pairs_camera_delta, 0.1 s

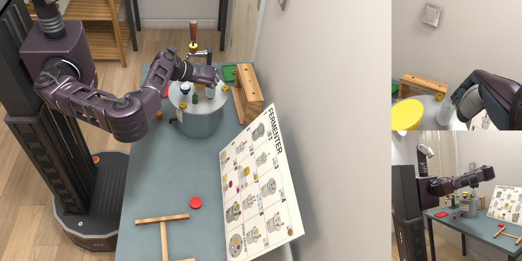R 52 -166 1081, 31 27 91, 95 -11 -29, 0, tips 18 37 67, 14 40 104, 5 36 63, -8 34 56, -18 32 50. Base. Camera 1722, 1 -65 -76

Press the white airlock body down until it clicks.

position x=+0 y=+4 z=+5 thumb thumb_x=+1 thumb_y=+0 thumb_z=+1 index index_x=+0 index_y=+0 index_z=+0 middle middle_x=+0 middle_y=+0 middle_z=+0 ring ring_x=+0 ring_y=+0 ring_z=+0 little little_x=+0 little_y=+0 little_z=+1 | base forward=+0 left=+0 turn_left=+0.0
